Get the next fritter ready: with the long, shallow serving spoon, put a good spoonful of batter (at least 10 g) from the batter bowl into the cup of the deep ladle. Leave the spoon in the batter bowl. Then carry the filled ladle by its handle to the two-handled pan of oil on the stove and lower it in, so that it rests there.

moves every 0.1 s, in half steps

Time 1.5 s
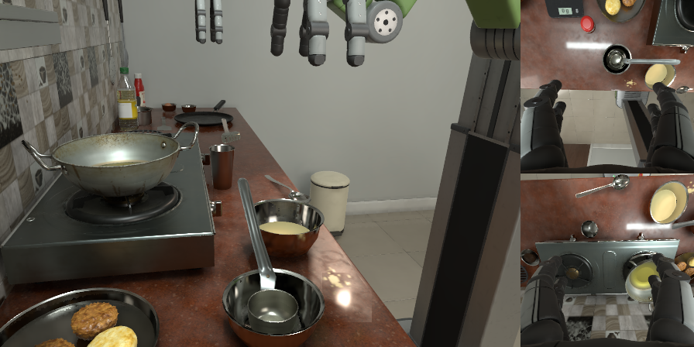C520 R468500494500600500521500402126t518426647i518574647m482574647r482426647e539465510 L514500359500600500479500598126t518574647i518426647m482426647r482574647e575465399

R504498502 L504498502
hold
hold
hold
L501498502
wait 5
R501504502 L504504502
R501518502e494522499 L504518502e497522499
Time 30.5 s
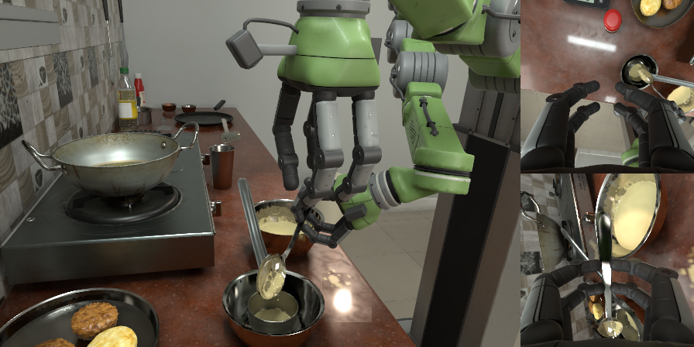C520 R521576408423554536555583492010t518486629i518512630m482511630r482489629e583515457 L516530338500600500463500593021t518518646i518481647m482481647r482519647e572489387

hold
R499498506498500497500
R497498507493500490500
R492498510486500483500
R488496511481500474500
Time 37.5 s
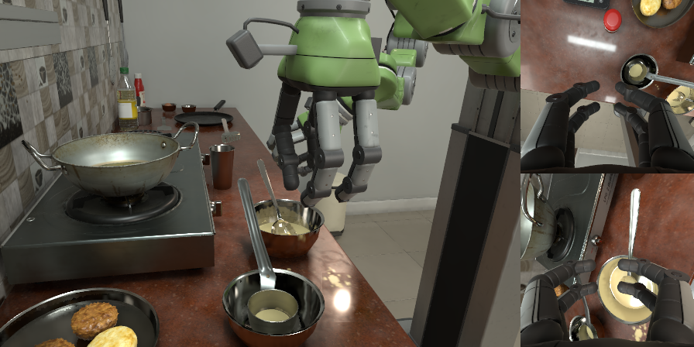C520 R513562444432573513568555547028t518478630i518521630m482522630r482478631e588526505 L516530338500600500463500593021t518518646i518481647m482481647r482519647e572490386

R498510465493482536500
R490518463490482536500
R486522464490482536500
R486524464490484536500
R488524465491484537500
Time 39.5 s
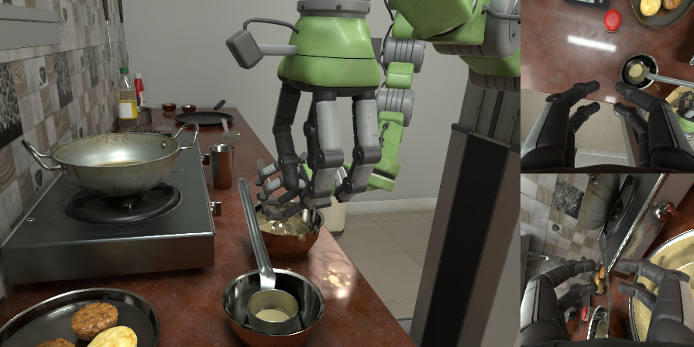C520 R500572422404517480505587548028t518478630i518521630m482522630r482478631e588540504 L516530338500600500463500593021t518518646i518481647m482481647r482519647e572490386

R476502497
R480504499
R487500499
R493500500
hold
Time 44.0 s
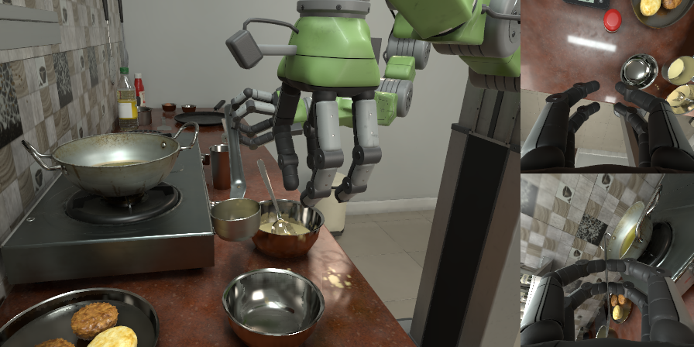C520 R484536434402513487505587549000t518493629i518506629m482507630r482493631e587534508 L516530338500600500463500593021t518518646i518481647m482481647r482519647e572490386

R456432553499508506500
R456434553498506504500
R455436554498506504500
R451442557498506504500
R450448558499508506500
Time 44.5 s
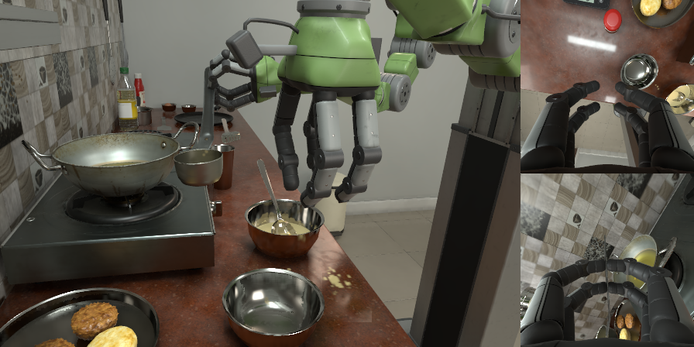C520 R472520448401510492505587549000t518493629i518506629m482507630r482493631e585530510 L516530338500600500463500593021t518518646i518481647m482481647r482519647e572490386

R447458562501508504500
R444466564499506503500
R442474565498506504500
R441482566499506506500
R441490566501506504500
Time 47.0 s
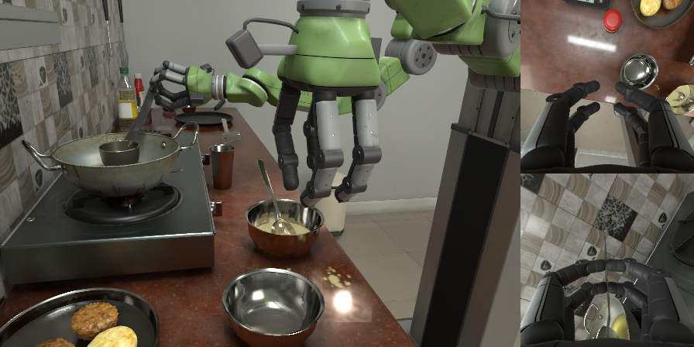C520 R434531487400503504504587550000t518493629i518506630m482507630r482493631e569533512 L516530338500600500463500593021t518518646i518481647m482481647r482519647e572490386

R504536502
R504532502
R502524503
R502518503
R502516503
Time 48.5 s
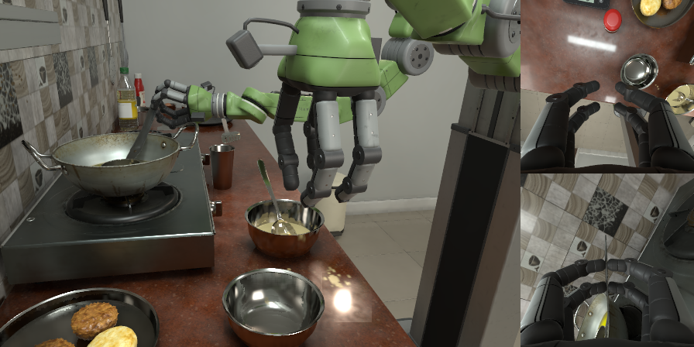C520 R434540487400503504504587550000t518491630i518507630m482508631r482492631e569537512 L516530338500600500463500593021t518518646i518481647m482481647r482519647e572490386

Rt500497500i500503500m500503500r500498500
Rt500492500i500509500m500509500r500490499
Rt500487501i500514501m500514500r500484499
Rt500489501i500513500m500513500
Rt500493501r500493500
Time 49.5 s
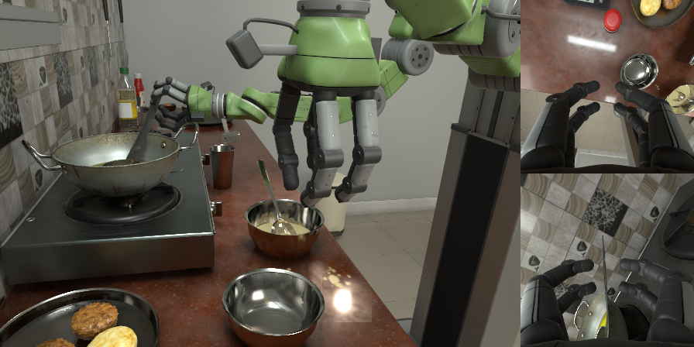C520 R434540487400503504504587550032t518476631i518524630m482524630r482476630e569537512 L516530338500600500463500593021t518518646i518481647m482481647r482519647e572490386

R510498501
R520498501
R532496501
R544494502
R554492502
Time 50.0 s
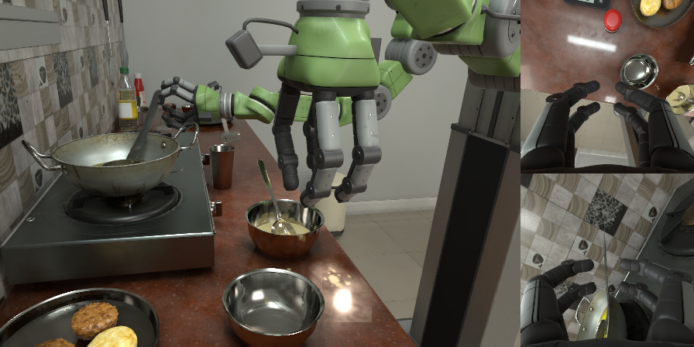C520 R440540486400503503504587550032t518476631i518524630m482524630r482476630e575538513 L516530338500600500463500593021t518518646i518481647m482481647r482519647e572490386

R563484501
R572474500
R574468499
R569464499
R556468501
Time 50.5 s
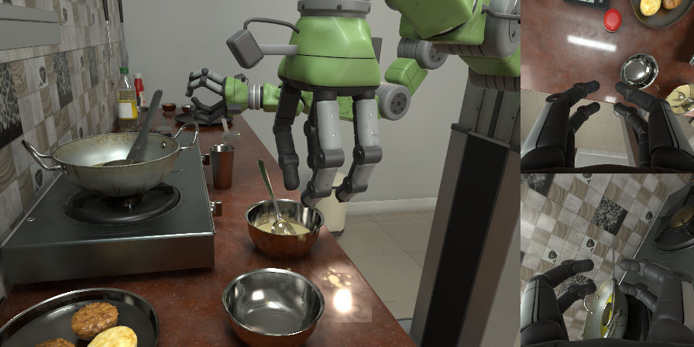C520 R458534486400503503504587550032t518476631i518524630m482524630r482476630e589538518 L516530338500600500463500593021t518518646i518481647m482481647r482519647e572490386

R539478501
R521488503
hold
hold
R501500502
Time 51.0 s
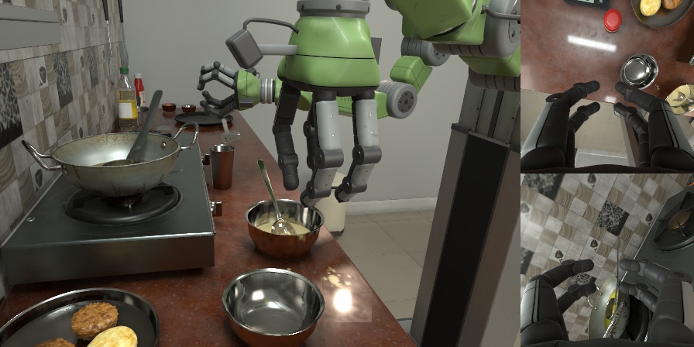C520 R463531485400503503504587549032t518476631i518524630m482524630r482476630e593537520 L516530338500600500463500593021t518518646i518481647m482481647r482519647e572490386

hold
hold
hold
hold
hold
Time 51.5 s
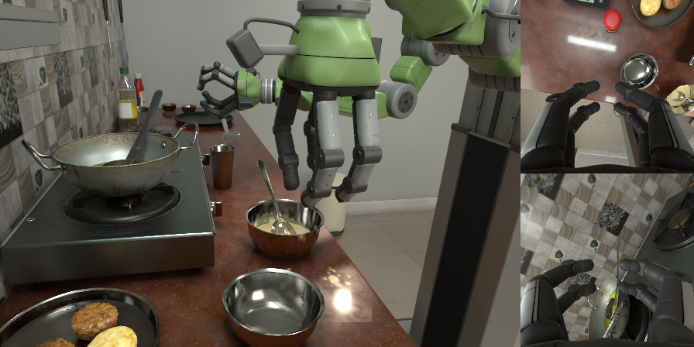C520 R463531485400503504504587550032t518476631i518524630m482524630r482476630e593537520 L516530338500600500463500593021t518518646i518481647m482481647r482519647e572490386

hold
hold
hold
hold
hold
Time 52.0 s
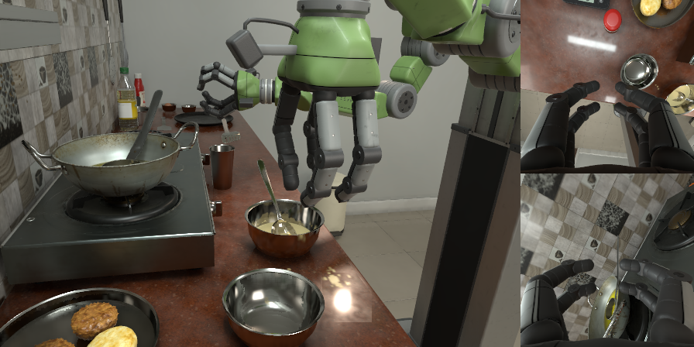C520 R463531485400503504504587550032t518476631i518524630m482524630r482476630e593537520 L516530338500600500463500593021t518518646i518481647m482481647r482519647e572490386

hold
hold
hold
hold
hold
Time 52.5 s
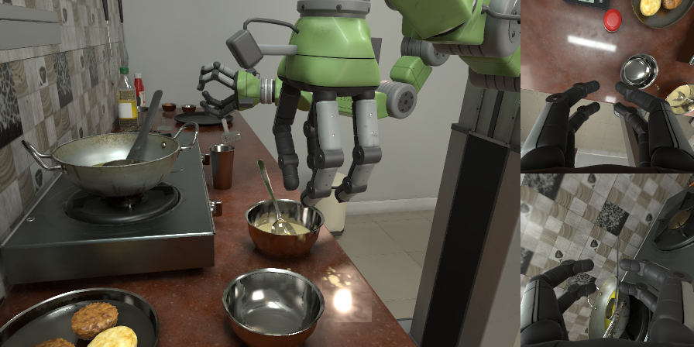C520 R463531485400503504504587550032t518476631i518524630m482524630r482476630e593537520 L516530338500600500463500593021t518518646i518481647m482481647r482519647e572490386

done
